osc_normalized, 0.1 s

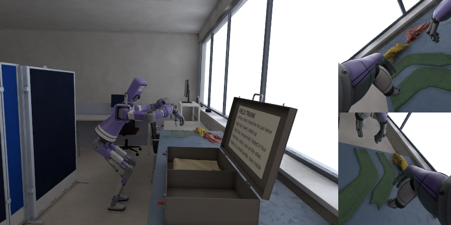R 634 -85 132, 1 0 -100, 72 69 0, 46, tips 15 16 125, 21 77 125, 4 77 125, -12 78 121. L 599 138 160, -1 0 -100, -100 4 1, 46, tips 15 -16 124, 21 -77 125, 4 -77 125, -13 -78 122. Base. Camera 487 -2355 543, 2 99 -12, 100 -2 3

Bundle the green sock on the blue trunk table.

[0.012, 0.019, -0.031, 0.000, 0.000, 0.000, 0.04, 0.000, 0.000, 0.000, 0.000, 0.000, 0.000, 0.000, 0.000, 0.000, 0.000, 0.000, 0.000, 0.086, 0.026, -0.048, 0.002, -0.003, 0.028, 0.04, 0.000, 0.000, 0.000, 0.000, 0.000, 0.000, 0.000, 0.000, 0.000, 0.000, 0.000, 0.000, 0.000, 0.000, 0.000]
